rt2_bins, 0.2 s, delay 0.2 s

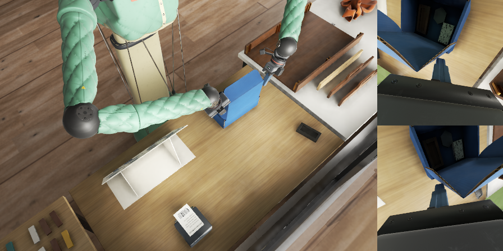R 616 65 179, -1 42 -91, 5 91 42, 0. L 609 331 180, 1 -42 -91, -11 90 -42, 0. Base. Camera 1163 -440 1333, -43 25 -87, 57 82 -5

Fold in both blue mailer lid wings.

0 124 131 128 129 128 127 255 125 124 128 128 128 128 255 128 128 128
